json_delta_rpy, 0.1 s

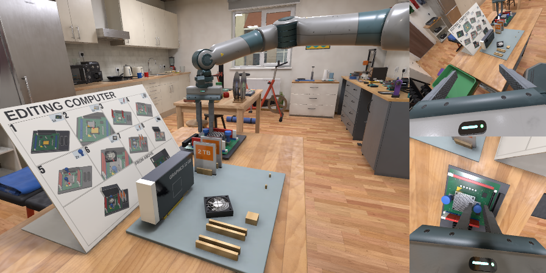R 714 -355 78, 0 0 -100, 100 -8 0, 32. L 555 482 329, 48 -62 -62, -86 -47 -19, 128. Base. Camera 552 478 337, 19 -93 -32, -98 -19 -3

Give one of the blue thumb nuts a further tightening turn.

{"right": {"rotation": {"roll": 0.0, "pitch": 0.0, "yaw": -9.8}, "grip": 0.01}}
